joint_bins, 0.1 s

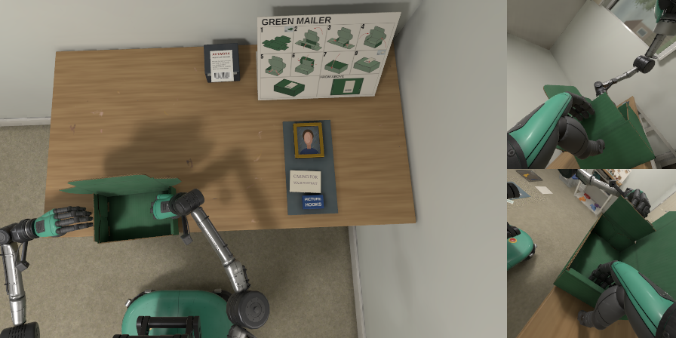R joints 76 29 -58 71 92 -81 -61, 578 -88 819, 1 -4 -100, -7 100 -4, 58, tips 15 10 124, 22 86 126, 4 82 125, -12 83 121, -27 85 109. L joints 34 25 0 85 115 -81 -74, 541 152 902, 16 -82 -55, -10 54 -83, 51, tips 15 -14 125, 21 -79 125, 4 -80 125, -12 -81 121, -28 -82 109. Torso joints 176. Base. Camera 526 -355 1928, 18 0 -98, 0 -100 0

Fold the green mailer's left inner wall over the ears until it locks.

128 128 128 128 128 128 128 163 128 128 128 128 127 128 128 128 128 128 128 128 128 128 128 129 127 125 130 123 132 128 141 128 129 129 128 128 128 128 127 128 128 128 128 127 128 128 128 128 128 128
